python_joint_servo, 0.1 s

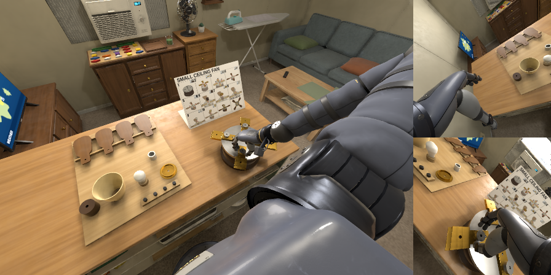R joints 10 108 -67 127 -17 -17 106, 316 -423 141, 0 0 -100, 99 14 0, 36, tips 15 21 124, 24 72 125, 7 72 125, -10 40 66, -21 39 59. L joints 65 94 -36 138 86 -82 46, 380 332 432, 0 0 -100, -100 0 0, 96, tips 15 12 123, 21 -106 124, 4 -106 125, -13 -107 122, -28 -104 102. Torso joints 866. Base. Head -40 50. Camera 109 -49 715, 49 -41 -77, -64 -77 0
right.servo_j([0.183, 1.879, -1.168, 2.223, -0.291, -0.305, 1.854])
right.gripper.move(0.036)
right.move_thumb(0.015, 0.021, 0.124)
right.move_index(0.024, 0.072, 0.125)
right.move_middle(0.007, 0.072, 0.125)
right.move_ring(-0.010, 0.040, 0.066)
right.move_little(-0.021, 0.039, 0.059)
left.servo_j([1.127, 1.637, -0.631, 2.412, 1.499, -1.428, 0.811])
left.gripper.move(0.096)
left.move_thumb(0.015, 0.012, 0.123)
left.move_index(0.021, -0.106, 0.124)
left.move_middle(0.004, -0.106, 0.125)
left.move_ring(-0.013, -0.107, 0.122)
left.move_little(-0.028, -0.104, 0.102)
torso.move(0.866)
base.move(0.000, 0.000, 0.000)
head.move(-0.695, 0.880)

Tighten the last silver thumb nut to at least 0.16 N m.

right.servo_j([0.386, 1.845, -1.270, 2.060, -0.540, 0.167, 1.706])
right.move_little(-0.020, 0.039, 0.059)
left.servo_j([1.127, 1.635, -0.630, 2.412, 1.499, -1.430, 0.812])
head.move(-0.694, 0.880)
